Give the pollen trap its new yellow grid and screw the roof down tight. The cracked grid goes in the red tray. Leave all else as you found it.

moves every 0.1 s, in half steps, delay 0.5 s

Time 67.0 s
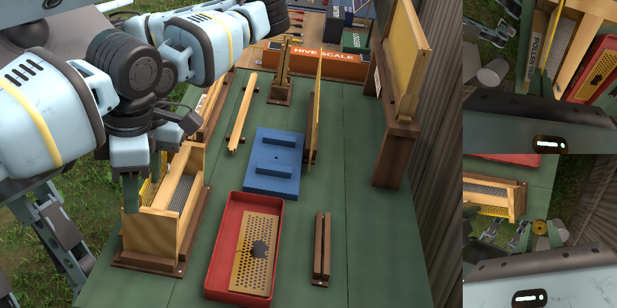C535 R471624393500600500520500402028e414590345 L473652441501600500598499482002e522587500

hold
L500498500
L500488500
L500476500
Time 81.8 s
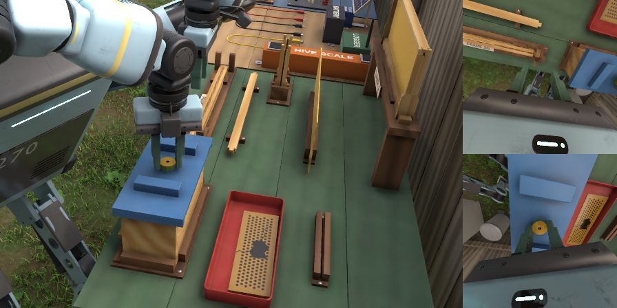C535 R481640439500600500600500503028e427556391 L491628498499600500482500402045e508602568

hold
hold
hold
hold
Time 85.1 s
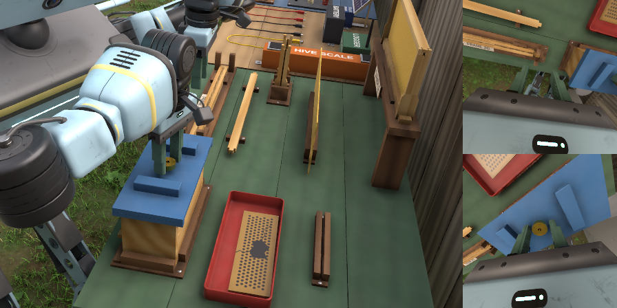C535 R480641439500600500478500402038e444599372 L491628498499600500482500402045e508602568

hold
R500498500500500500462
hold
R500500500
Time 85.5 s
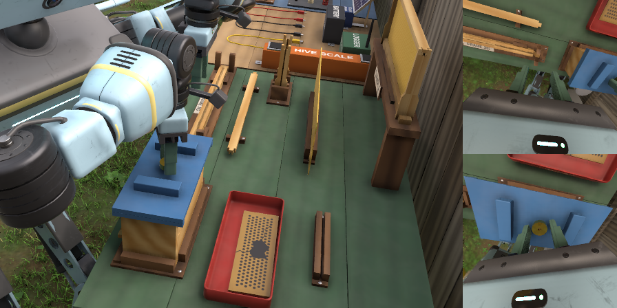C535 R480641439500600500531500405038e444598372 L491628499500600500482500402045e508602568

hold
R501500498500502500500
R501500498500532500500e497488501
R501500498500576500500
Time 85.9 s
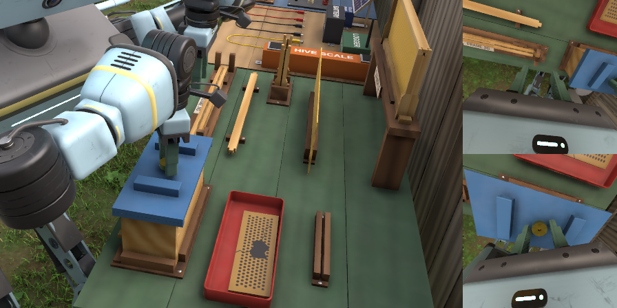C535 R481641440500600500532500405029e444598372 L491628499499600500482500402045e508602568

R500500500500600500500
R500500500500606500500
R500500500500606500500e491472500
R500500500500606500500
R500500500500606500500
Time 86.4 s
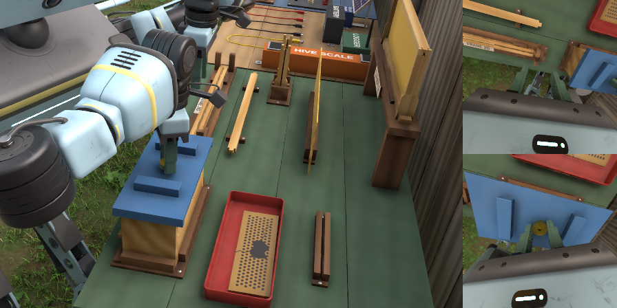C535 R481641440500600500515500401028e443596372 L491628499499600500482500402045e508602568

R500500500500606500500
R500500500500606500500
R500500500500608500500
R500500500500608500500e492472507
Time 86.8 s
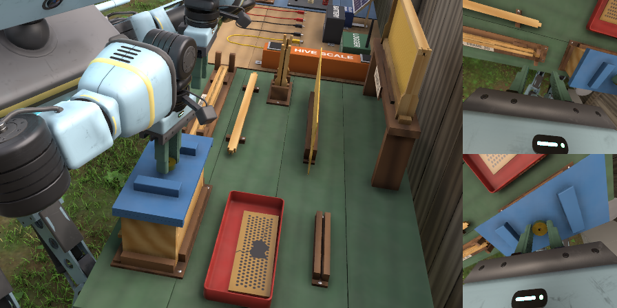C535 R481641439500600500439500421028e441591373 L491628498500600500482500402045e508602568

R500500500500606500500
R502500501500606500500
R502500501500606500500e490468510
R502500501500606500500
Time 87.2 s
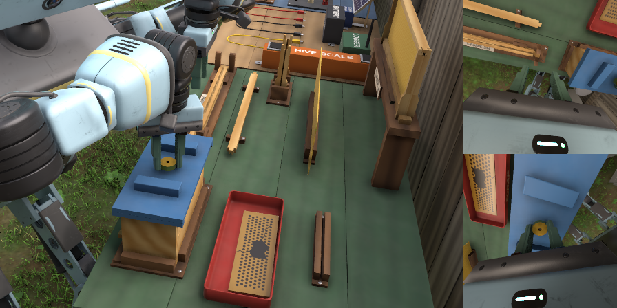C535 R481641439500600500401500489028e440587373 L491628498499600500482500402045e508602568

R500500500500606500500
R500500500500606500500
R502500501500606500500e486464517
R502500501500606500500
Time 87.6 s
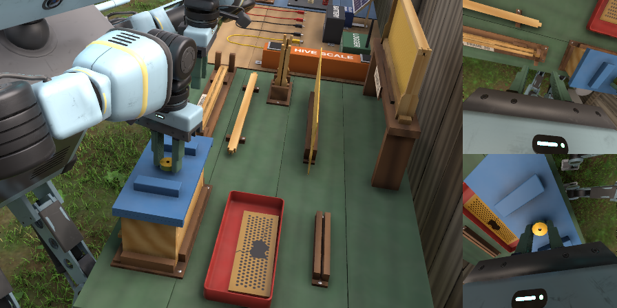C535 R480641439500600500424500564028e438580375 L491628498499600500482500402045e508602568

R502500501500606500500
R500500500500606500500
R500500500500606500500
R500500500500606500500e484462530
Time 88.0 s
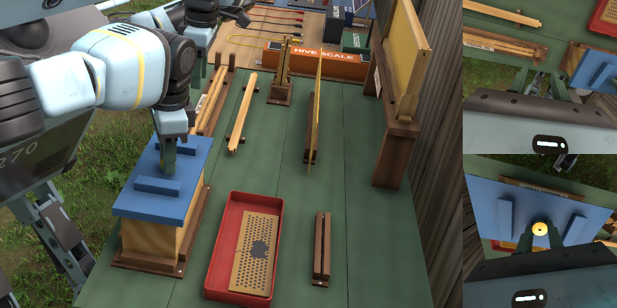C535 R480641439500600500493500600028e435573378 L491628498499600500482500402045e508602568

R500500500500606500500
R500500500500604500500
R500500500500604500500
R500500500500574500500
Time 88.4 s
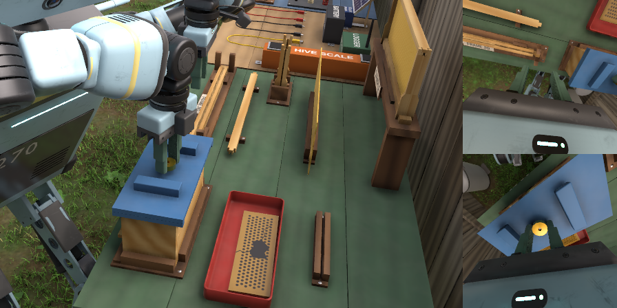C535 R480641440500600500567500574028e432566382 L491628498499600500482500402045e508602568

R500500500500532500500
hold
hold
R500500500500498500510
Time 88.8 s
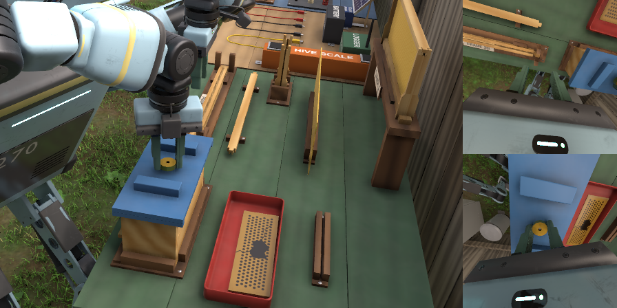C535 R481641440500600500600500503028e428558389 L491628498499600500482500402045e508602568

hold
hold
hold
R500500500500488500500e506510489
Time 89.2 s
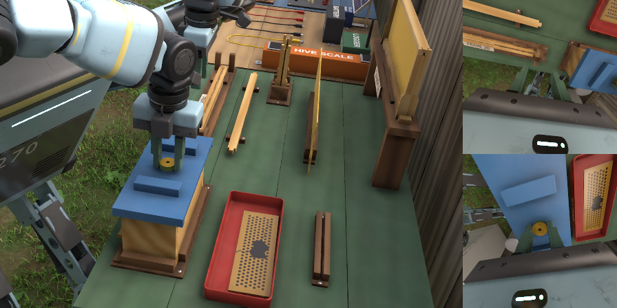C535 R481641440500600500598500479028e428557390 L491628498499600500482500402045e508602568

R498500499499446502500e526548453
R498500499499410502500e544590424
R504502497500398500500e542592436
R504502497501396498500
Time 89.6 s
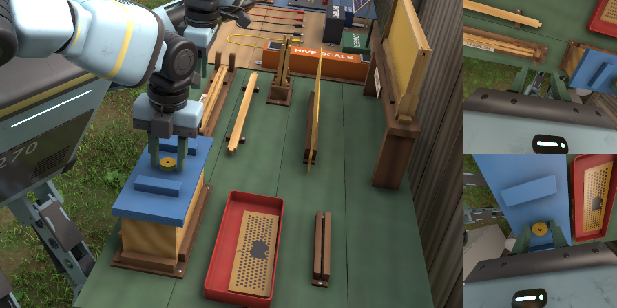C535 R481641440500600500598500481038e428557390 L491628498499600500482500402045e508602568

R500500500501394498500
R499500502500394500500
R500500500500394500500
R500500500500394500500
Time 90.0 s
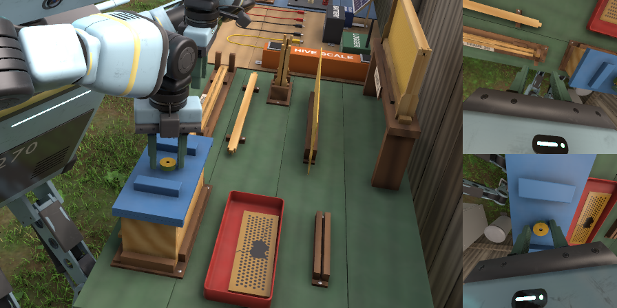C535 R481641439500600500589500545038e435572378 L492628498499600500482500402045e508602568

R500500500500396500500
R500500500500394500500
R500500500500394500500
R500500500500394500500e504510500
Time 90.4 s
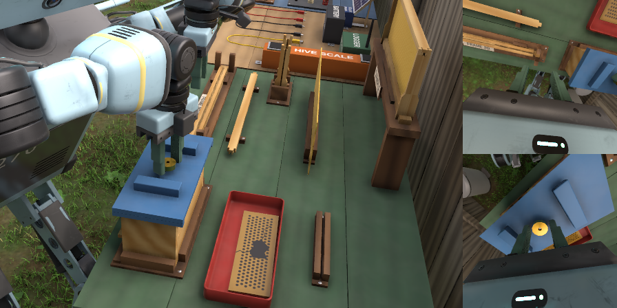C535 R481641439500600500538500592038e438580375 L491628499500600500482500402045e508602568

R500502500500394500500
R499500502500394500500
R500500500500394500500e507520499
R500500500500392500500
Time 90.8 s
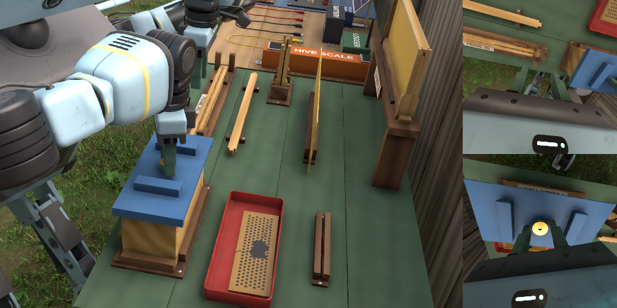C535 R481641439500600500461500592038e440587373 L491628498499600500482500402045e508602568

R500500500500394500500
R500502500500396500500
R500500500500396500500
R500500500500394500500e504516500
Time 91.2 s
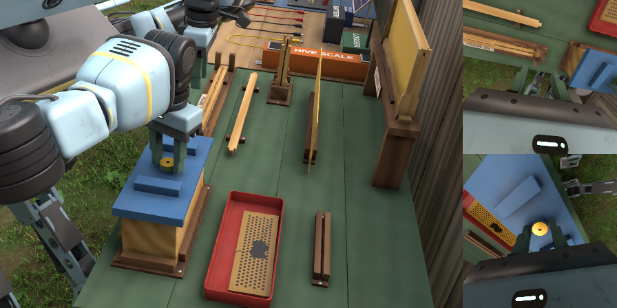C535 R481641439500600500406500535038e441590373 L491628498499600500482500402045e508602568

R500500500500394500500
R500500500500394500500
R500500500500394500500
R500500500500394500500e504510502
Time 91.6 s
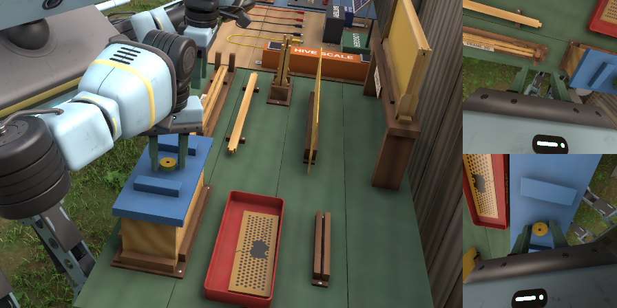C535 R481641439500600500410500457038e443596372 L491628498499600500482500402045e508602568

R500500500500394500500e497486501
R500500500498408499500
R500500500498448499500
hold
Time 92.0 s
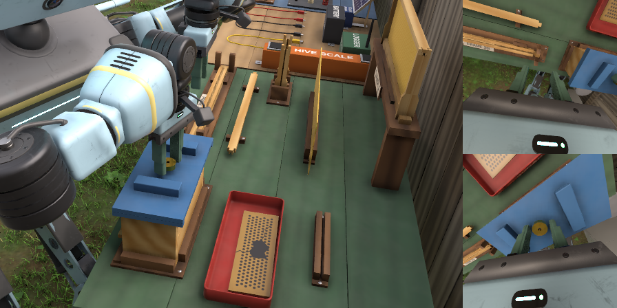C535 R480641439500600500478500402038e444600372 L491628498500600500482500402045e508602568

R500500500500498500500
hold
hold
R501500498500500500462
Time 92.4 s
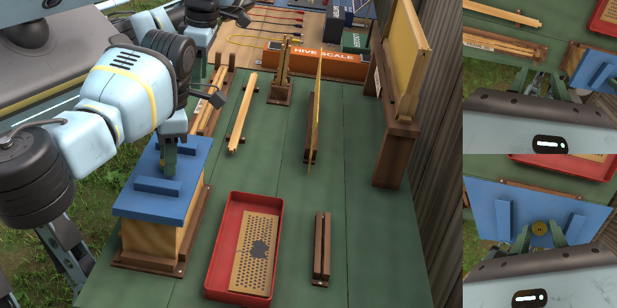C535 R480641440500600500531500405038e444599372 L491628499499600500482500402045e508602568

hold
R500500500
hold
R500500500500514500500
R500500500500554500500e496484500
